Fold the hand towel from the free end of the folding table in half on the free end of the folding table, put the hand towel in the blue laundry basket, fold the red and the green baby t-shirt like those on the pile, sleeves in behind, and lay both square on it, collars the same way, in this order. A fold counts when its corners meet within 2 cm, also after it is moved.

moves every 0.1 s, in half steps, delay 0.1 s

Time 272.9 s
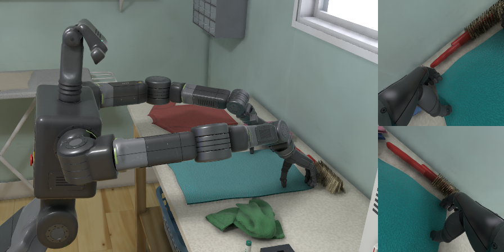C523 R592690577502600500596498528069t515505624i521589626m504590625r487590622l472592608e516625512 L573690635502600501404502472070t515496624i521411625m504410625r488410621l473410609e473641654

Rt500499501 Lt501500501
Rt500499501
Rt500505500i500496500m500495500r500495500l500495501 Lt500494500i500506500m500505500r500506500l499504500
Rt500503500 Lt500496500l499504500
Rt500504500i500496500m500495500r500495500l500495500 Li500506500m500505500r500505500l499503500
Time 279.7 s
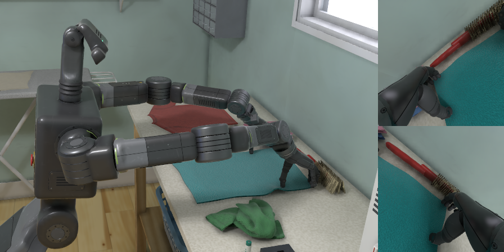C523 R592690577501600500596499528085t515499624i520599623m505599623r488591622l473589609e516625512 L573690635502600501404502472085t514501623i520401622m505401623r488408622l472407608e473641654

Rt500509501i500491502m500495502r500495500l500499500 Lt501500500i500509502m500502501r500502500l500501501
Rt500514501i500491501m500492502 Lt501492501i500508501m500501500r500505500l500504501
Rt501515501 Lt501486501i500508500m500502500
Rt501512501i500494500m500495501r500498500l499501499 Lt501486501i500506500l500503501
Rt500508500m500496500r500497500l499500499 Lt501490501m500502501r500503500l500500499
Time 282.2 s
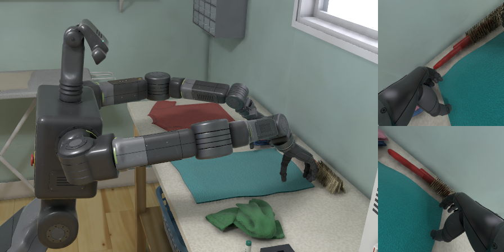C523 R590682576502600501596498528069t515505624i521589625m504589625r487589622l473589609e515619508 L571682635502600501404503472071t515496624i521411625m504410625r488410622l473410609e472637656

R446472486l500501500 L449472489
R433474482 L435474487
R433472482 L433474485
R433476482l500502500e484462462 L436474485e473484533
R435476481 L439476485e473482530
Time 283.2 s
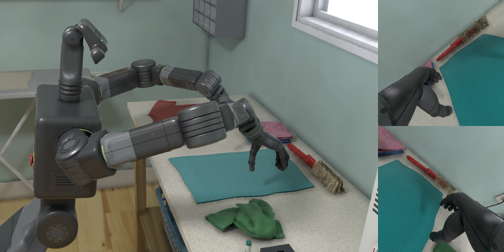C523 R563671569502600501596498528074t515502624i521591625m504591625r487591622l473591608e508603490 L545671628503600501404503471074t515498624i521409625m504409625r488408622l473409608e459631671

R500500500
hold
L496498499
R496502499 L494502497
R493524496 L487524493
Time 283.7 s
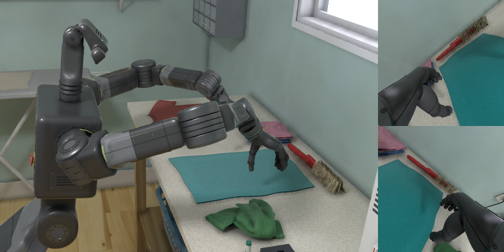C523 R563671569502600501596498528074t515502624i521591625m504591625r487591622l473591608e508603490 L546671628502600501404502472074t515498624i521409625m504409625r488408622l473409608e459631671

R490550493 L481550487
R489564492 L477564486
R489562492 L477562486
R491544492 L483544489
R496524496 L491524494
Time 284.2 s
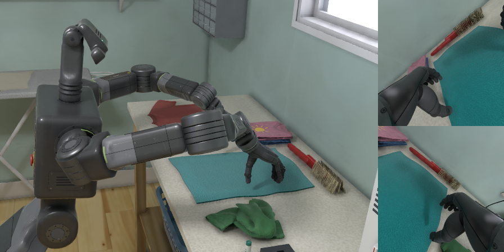C523 R561684567501600500596499528074t515502624i521591625m504591625r487591622l473591608e511609489 L541684625502600501404502472074t515498624i521409625m504409625r488408622l473409608e458638673

R499514499 L499514499
R497514500 L500512500e501500499
R497514500 L500512500
R499512499 L499510499
R499512499 L497514500
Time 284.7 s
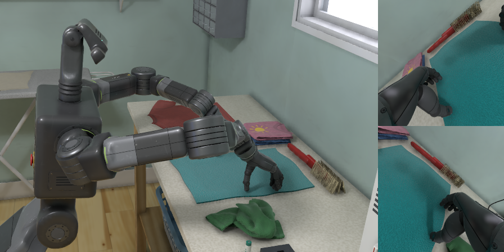C523 R561689567501600501596498528074t515502624i521591625m504591625r487591622l473591608e511611490 L541688625502600501404502472074t515498624i521409625m504409625r488408622l473409608e458639673

R499512499 L497512500
L497508500
Rm501501501
Lm499500501
Lt500500501
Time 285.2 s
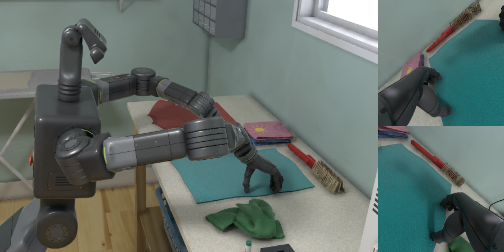C523 R561690567502600501596498528074t515502624i521591625m504591625r487591622l473591608e512612490 L541690625502600501404502472074t515498624i521409625m504409625r488408622l473409608e458640672

L497508500
Rt500506500i500495500m500495500r501496500l499495501 Lt501494500i500506500m500505500r500505500l500508501
Rl499495501 Lt501496500
Ri500495500r500496500 Li500506500r500505500l500507501
Rt500507500i500495500m500495500r500496500 Lt500494500i500506500m500505500r500505500l500505500
Ri500495500m500495500r500496500 Li500506500m500505500r500505500l500505500
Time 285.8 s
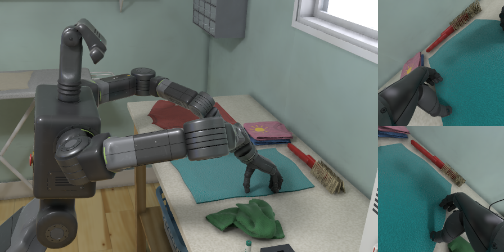C523 R561690567502600501596498528068t515504624i521587625m504587625r488587622l473583611e512612490 L541690625502600500404502472069t515497624i521415625m504412625r488413622l473417609e458640672

Rt500507500i500495500m500495500r500495500 Li500505500m500505500r500505500l500504500
Rt500507501i500495500m500495500r500495500l499508498 Lt501493500i500505500m500505500r500505500l500505500
R497506500t500507501i500495500m500495500r500495500 Li500505500m500505500r500505500
Ri500495500m500495500r500495500 Lt501493500i500505500m500505500r500505500l500504500
Ri500495500m500495500r500495500 Lt501493500i500505500m500505500r500505500l500505500
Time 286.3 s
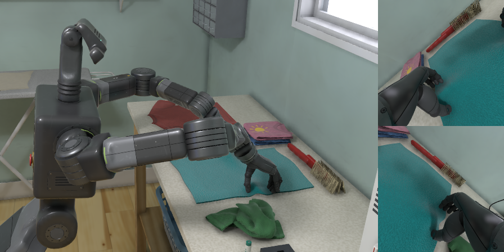C523 R561690567502600501596498528058t514508624i521581625m504581625r488580622l472589609e512612490 L541690625502600501404502472060t514495624i521422625m504418625r488421622l473425609e458640672

Rt501505500i500495500m500495500r500494499 Lt501492500i500505500m500505500r500505500l500505500
Ri500495500m500495500r500494499 Lt501492501i500504500m500505500r500505500l500505500
Ri500495500m500495500r500495500 Lt501492501i500505500m500505500r499505500l500505500
Rt501505500i500495500m500495500r500496500 Li500505500m500505500r499505500l500505500
R499508499t500506500i500494500m500495500r500495500 Lt501498500i500505500m500505500r500505500l500505500
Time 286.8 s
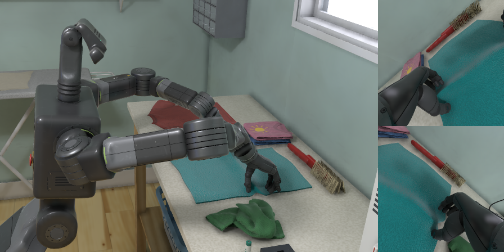C523 R561690567501600501596498528050t515509625i521574626m504575625r488571621l472591609e512612490 L541690625502600501404502472049t514491624i521429625m504425625r488429622l472432609e458640672

Ri500494500m500495500r500495500 Li500505500m500505500r500505500l500505500
Rt500506500i500494500m500495500r500495500 Li500505500m500505500r500505500l500505500
Ri500493500m500495500r500495500 Li500505500m500505500r500505500l500506500
Rt500506500i500493500m500495500r500495500 Li500505500m500505500r500505500l500506500
Rt500507500i500493499m500495500r500495500 Li500506500m500505500r500505500l500506500
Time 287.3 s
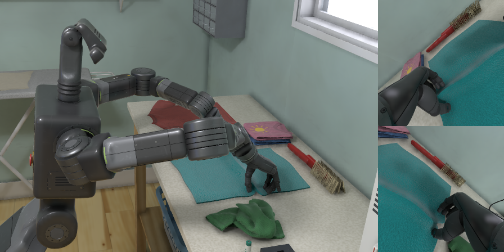C523 R561690567502600501596498528040t515511624i521566626m504567625r488563621l472591609e512612490 L541690625502600501404502472042t515491624i521436626m504433625r487438622l472442609e458640672

Ri500492499m500495500r500495500 Li500506500m500505500r500505500l501506500
Rt501507500i500493499m500495500r500495500 Li500506500m500505500r500506500l501506500
Rt501507500i500494500m500495500r500495500 Li500507499m500505500r500506500
Rt501508500i500494500m500496501r500495500 Li500507499m500505500r500506500
Rt501503499i500493499m500496500r500495500 Li500506500m500505500r500506500
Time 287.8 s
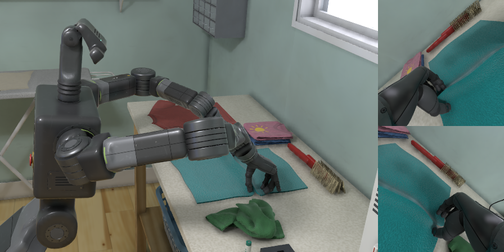C523 R561690567502600501596498528029t514514625i521558626m504559625r488555622l472591609e512612490 L541689625502600501404503472034t515491624i521445626m504440625r487447622l473450610e458640672

Ri500492499m500495500r500495500 Li500505500m500505500r500505500
Rt500501500i500492499m500495500r500495500 Li500506499m500505500
Ri500493498m500495500 Lm500505500
Ri500494498m500495500 Lm500505500
Rm500495500 Lm500505500
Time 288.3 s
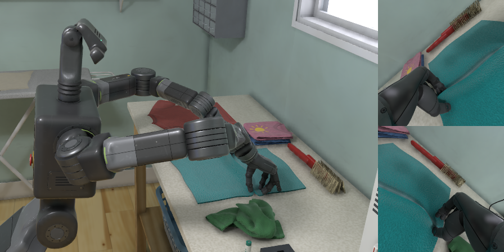C523 R561690567502600501596498528019t515515624i521546624m504552626r488548622l472591609e512612490 L541690625502600501404502472026t515491624i521453625m504448625r487453622l473451609e458640672

Rt501507499i500501500m500499499 Lm500505500
Rt501512499i500499500m500499499 Lt501485500m500500499
Rt501516498i500498499m500497498 Lt501480499i500503499m500500499
Lt501478498i499505498m500501499
Rt501511499 Lt501483498i499505498m500503500
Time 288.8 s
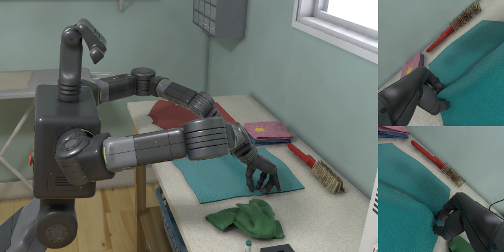C523 R561690567502600501596498528010t515522624i521542623m504551625r488547622l472591609e512612490 L541690625502600501404502472012t515480624i521454624m504451624r487453622l473451609e458640672

Rm500496499 Lt501486498m500505500
Lm500505499
Rt501510498m500497499 Lt502486497
hold
Rm501497499
hold
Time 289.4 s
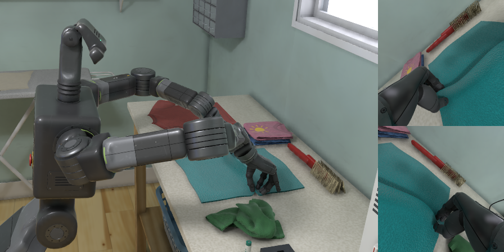C523 R561690567501600501596499528006t515524624i521543623m504547624r488547622l472591609e512612490 L541689625502600501404503472008t514477624i520455624m504453625r487453622l473451609e458640672

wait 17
R501502499t501514497i499496498m500498499l501499500 L499504501t502481496i499506497m501505498
R501498499t501516496i499495498 L499502501t502479495i499507497m501505497
R500496500m500498499 L499498501
R499492499t502516496m500497499l500498500 L497494500i500508497
R497488500t502517496m500496499 L497490500
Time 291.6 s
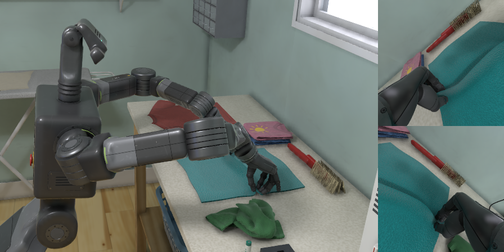C523 R561689567501600500596499528003t515526624i521543623m504545624r488547622l473589609e512612490 L541689625502600501404502472003t514473624i520455624m504455624r487453622l473451609e458640672

R497486500 L497486500t502482495
R497484500t502517496l500499500 L497482500
R497480497 L497480500
R496474499t502518495l500499500 L496474499
R496468499l500499500 L496470499
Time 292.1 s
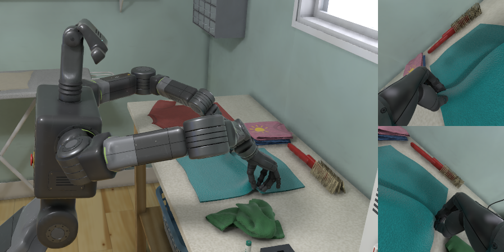C523 R561686567502600500596498528003t515526624i521544623m504545625r488547622l473586609e511610489 L541686625502600501404502472003t514472624i520454624m504454624r487453622l473451609e458638673

R496466499l500499500 L496466499
R494466497l500499500 L494466497
R493466499l500499500e493482501 L494466497
R493468499l500499500e493480501 L493468499e500480500
R496480499l500499500
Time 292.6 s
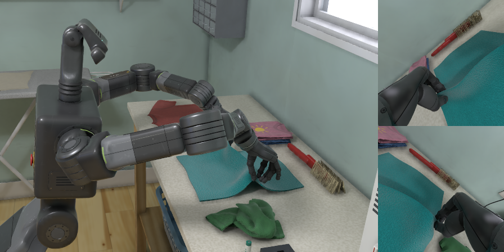C523 R560677567502600501596498528003t515526624i521544623m504545625r488547622l473585609e509605488 L540678625502600501404502471003t514472624i520454624m504454624r487453622l473451609e458634673

Rl500499500 L497490500
Rl500499500
Rl500499500
Rl500499500
hold
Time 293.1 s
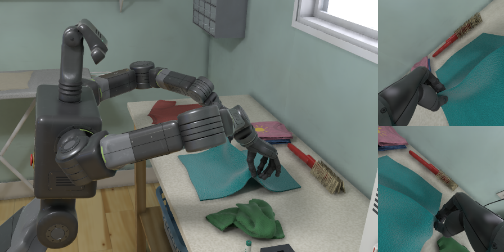C523 R560676566502600501596498528003t515526624i521544623m504545625r488547622l473582609e508605488 L539676625502600501404502472003t514472624i520454624m504454624r487453622l473451609e457633673

Rl500499500
hold
Rl500499500
Rl500499500
R497494500 L497494500
R493478499l500499500 L493478499
R487460496 L490460499
R483450495499500501500l500499500 L487450499499500501500
R483450495l500499500 L487450499
R486450494l500499500 L489450500500500503500
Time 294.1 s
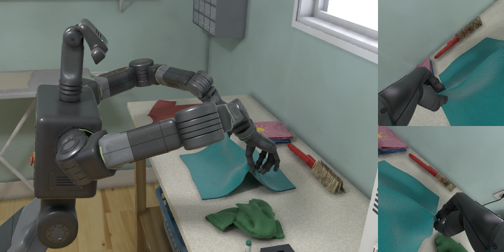C523 R557668566501600500596499528003t515526624i521544623m504545625r488547622l472580609e506601486 L538668624502600500404502472003t514472624i520454624m504454624r487453622l473451609e457629673

R486450494l500499500 L489452500
R484450493l500499500 L487452499
R484450493l500499500 L484450499e496472499
R479456493499500501500l500499500 L479454496
R473460493l500499500 L474460495
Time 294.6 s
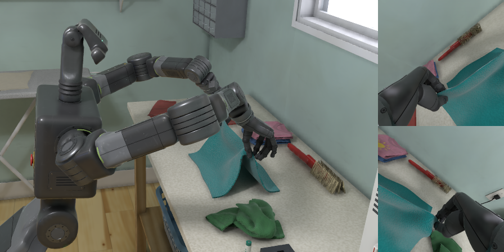C523 R554657564501600500596499528003t515526624i521544623m504545625r488547622l472579609e503597483 L535657624501600500404501472003t514472624i520455624m504454624r487453622l473451609e456624673

R470462490l500499500e483478489 L472462495
R470462490l500499500e481478487 L472462495
R470462490l500499500 L472460495
R472464492l500499500 L473464493
R472462492l500499500 L473462493
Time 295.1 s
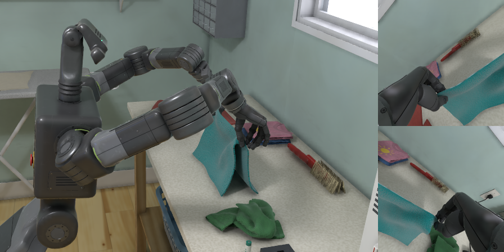C523 R547646562501600500596500528003t515527624i521544623m504545625r488547622l472577609e498591479 L528647623501600500404501472003t514472624i521455624m504454624r487453622l473451609e453618674

R469464492l500499500 L470464493
R459468488l500499500 L459470491
R448476485l500499500 L449476486
R443480484l500498500 L445482485
R443482484e476486476 L445482485
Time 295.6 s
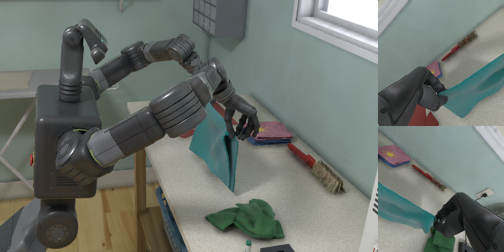C523 R538640560500600500596500528003t515527624i521544623m504545625r488547622l472576609e494589475 L520640620501600500404501472003t514472624i521455624m504454624r487453622l473451609e451615675

R443484484e474486478 L445482485
R448484485l500499500e477488480 L449484486e484482504
R465490490 L466488492500500503500
Rl501499500
R499498499l501499500
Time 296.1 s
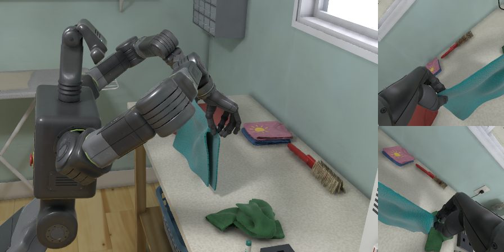C523 R525636556501600500596499528003t515527624i521544623m504545625r488547622l472574609e489586470 L507636617501600500404501472003t514472624i521455624m504454624r487453622l473451609e447612676

L500500500
Rl500499500
hold
hold
Rl500499500
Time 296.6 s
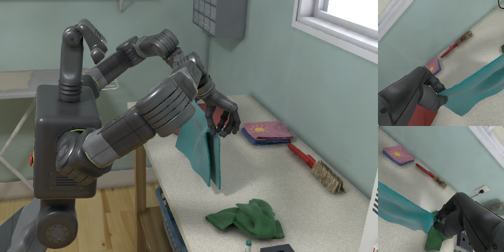C523 R525636556500600499596500528003t515527624i521544623m504545625r488547622l473573609e489586470 L507636617500600500404500472003t514472624i521455624m504454624r487453622l473451609e447612676

hold
hold
Rl500499500
hold
hold
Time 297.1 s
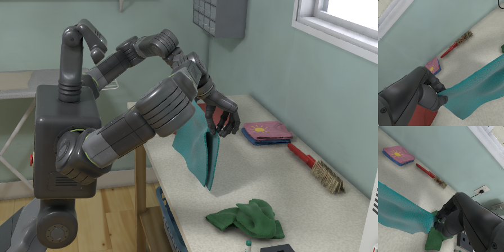C523 R525636556500600500596500528003t515527624i521544623m504545625r488547622l473571609e489586470 L507636617500600500404500472003t514472624i521455624m504454624r487453622l473451609e447612676

Rl500499500
hold
hold
Rl500499500
hold
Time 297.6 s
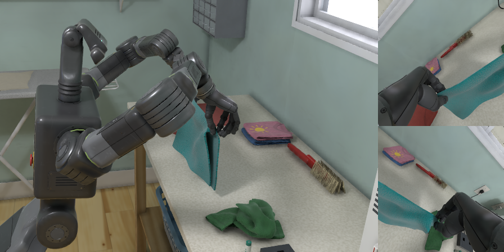C523 R525636556500600500596500528003t515527624i521544623m504545625r488547622l472570609e489586470 L507636617500600500404500472003t514472624i521455624m504454624r487453622l473451609e447612676

hold
Rl500499500
hold
hold
Rl500499500
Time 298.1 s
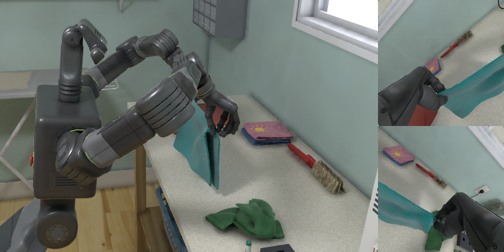C523 R525636556500600500596500528003t515527624i521544623m504545625r488547622l472569609e489586470 L507636617500600500404500472003t514472624i521455624m504454624r487453622l473451609e447612676

hold
hold
Rl500499500
hold
hold
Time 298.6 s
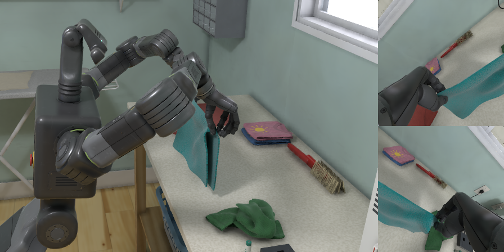C523 R525636556500600500596500528003t515527624i521544623m504545625r488547622l472568609e489586470 L507636617500600500404500472003t514472624i521455624m504454624r487453622l473451609e447612676

Rl500499500
hold
hold
Rl501499500
hold
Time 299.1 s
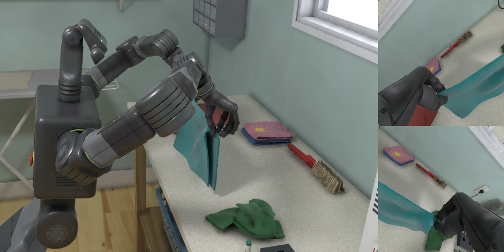C523 R525636556500600500596500528003t515527624i521544623m504545625r488547622l472567609e489586470 L507636617500600500404500472003t514472624i521455624m504454624r487453622l473451609e447612676

hold
hold
hold
hold
hold
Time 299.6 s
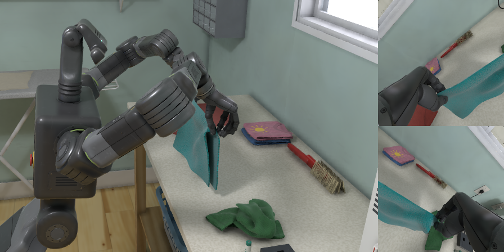C523 R525636556500600500596500528003t515527624i521544623m504545625r488547622l473566609e489586470 L507636617500600500404500472003t514472624i521455624m504454624r487453622l473451609e447612676

hold
hold
hold
hold
hold
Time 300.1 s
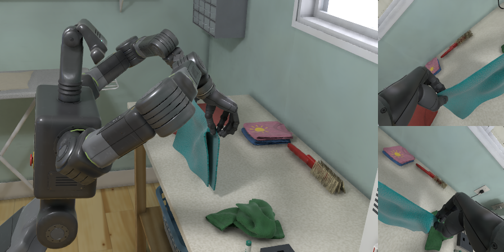C523 R525636556500600500596500528003t515527624i521544623m504545625r488547622l473566609e489586470 L507636617500600500404500472003t514472624i521455624m504454624r487453622l473451609e447612676

hold
hold
hold
R507512501 L507512501
R517526505 L516526504
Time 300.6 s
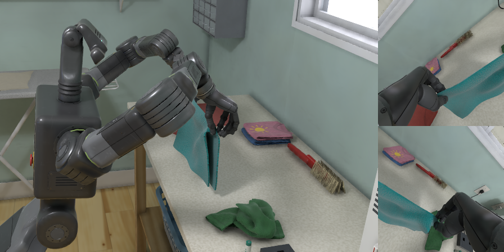C523 R526637556500600500596500528003t515527624i521544623m504545625r488547622l473566609e489586470 L508637617500600500404500472003t514472624i521455624m504454624r487453622l473451609e447612676

R523536505 L523534505
R523534505 L523534508
R524530507500500503500 L524530507499500501500
R526528508 L526528508499500504500
R527526507499500504500 L528528508499500504500
